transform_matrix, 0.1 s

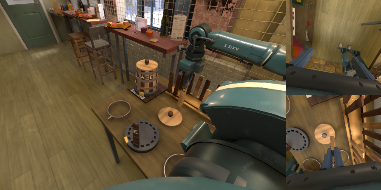R 299 -521 1080, 0 -1 -100, -7 -100 1, 7. L 372 412 1297, 0 0 -100, 0 -100 0, 110. Base. Head -43 41. Camera 91 -57 1420, 55 -51 -66, -68 -73 0
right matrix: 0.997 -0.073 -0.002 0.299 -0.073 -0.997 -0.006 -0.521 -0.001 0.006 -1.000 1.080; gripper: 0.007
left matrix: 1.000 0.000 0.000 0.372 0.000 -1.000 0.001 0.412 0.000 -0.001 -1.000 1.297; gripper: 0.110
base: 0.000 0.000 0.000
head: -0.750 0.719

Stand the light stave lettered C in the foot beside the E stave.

right matrix: 0.999 -0.038 -0.002 0.318 -0.038 -0.999 -0.006 -0.462 -0.001 0.006 -1.000 1.078; gripper: 0.000
left matrix: 1.000 0.000 0.000 0.372 0.000 -1.000 0.000 0.412 0.000 0.000 -1.000 1.297
head: -0.748 0.720
